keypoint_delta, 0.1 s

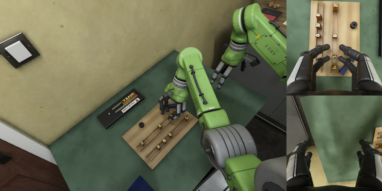R 282 573 506, 0 100 0, -82 0 -58, 126, tips 18 -74 147, 18 74 147, -18 74 147, -18 -74 147. L 13 636 375, -33 89 -30, -68 0 73, 23, tips 18 20 146, 18 -19 147, -18 -20 147, -18 20 147. Base. Camera 703, -12 79 60, 99 16 0

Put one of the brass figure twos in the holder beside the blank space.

R500500500500500500500500500 L500503500496501503503501497t500500500i500500499m500500500r500500500 B500500500
